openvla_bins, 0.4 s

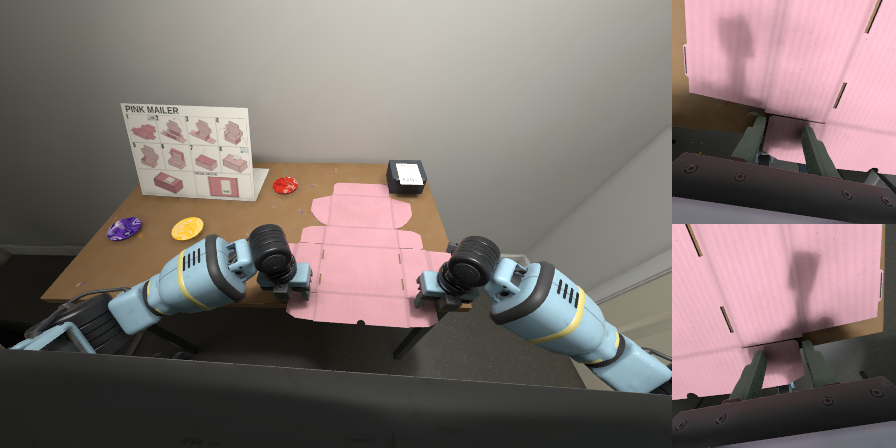R 233 200 586, -9 64 76, 99 11 2, 47. L -103 182 600, 10 65 75, 99 -2 -12, 47. Base. Camera 1371, 0 -65 -76

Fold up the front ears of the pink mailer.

110 123 125 128 129 125 106 112 124 126 128 126 129 106 128 128 128
